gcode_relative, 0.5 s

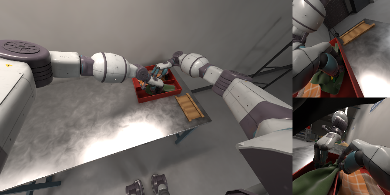R 716 -236 84, -35 53 -77, 5 83 55, 0, tips 21 53 151, 33 68 154, 5 68 154. L 622 -215 39, -1 -1 -100, -3 100 -1, 0, tips 22 -53 151, 24 -71 154, 9 -56 78. Base. Head -14 54. Camera 163 -19 673, 56 -14 -81, -25 -97 0

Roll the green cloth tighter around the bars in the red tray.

T2 M100 (thumb) 0.8 -1.9 -1.0
T2 M100 (index) 0.3 1.6 -1.5
